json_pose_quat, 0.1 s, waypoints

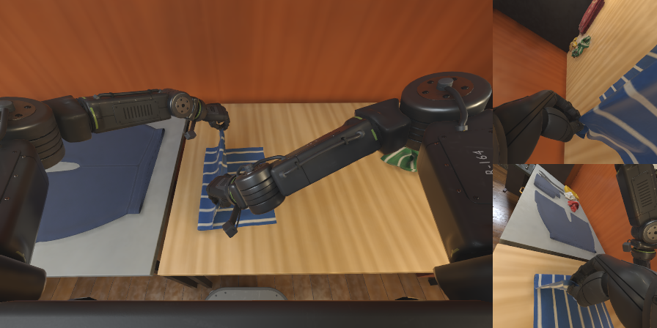R 347 62 958, 0 1 -100, 61 79 1, 0, tips 14 40 102, 18 50 106, 6 45 104, -11 42 102, -23 43 92. L 638 87 942, 31 -1 -95, -32 94 -11, 0, tips 15 -39 102, 19 -49 106, 7 -43 104, -11 -40 102, -23 -42 92. Base. Head 0 54. Camera 127 1 1444, 58 0 -82, 0 -100 0
{"right": {"position": [0.347, 0.062, 0.958], "rotation": [0.001, 0.322, 0.947, 0.003], "gripper": 0.000, "thumb": [0.014, 0.040, 0.102], "index": [0.018, 0.050, 0.106], "middle": [0.006, 0.045, 0.104], "ring": [-0.011, 0.042, 0.102], "little": [-0.023, 0.043, 0.092]}, "left": {"position": [0.638, 0.087, 0.942], "rotation": [0.156, -0.169, 0.973, -0.030], "gripper": 0.000, "thumb": [0.015, -0.039, 0.102], "index": [0.019, -0.049, 0.106], "middle": [0.007, -0.043, 0.104], "ring": [-0.011, -0.040, 0.102], "little": [-0.023, -0.042, 0.092]}, "base": [0.000, 0.000, 0.000], "head": [-0.001, 0.950]}

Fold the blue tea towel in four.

{"right": {"position": [0.352, 0.018, 0.931], "rotation": [0.001, 0.330, 0.944, 0.003], "thumb": [0.019, 0.071, 0.078], "index": [0.016, 0.024, 0.092], "middle": [0.004, 0.036, 0.099], "little": [-0.024, 0.044, 0.092]}, "left": {"position": [0.643, 0.051, 0.917], "rotation": [0.167, -0.175, 0.970, -0.032], "thumb": [0.020, -0.073, 0.077], "index": [0.016, -0.023, 0.093], "middle": [0.005, -0.035, 0.099], "ring": [-0.011, -0.041, 0.102], "little": [-0.023, -0.043, 0.092]}, "head": [-0.012, 0.937]}
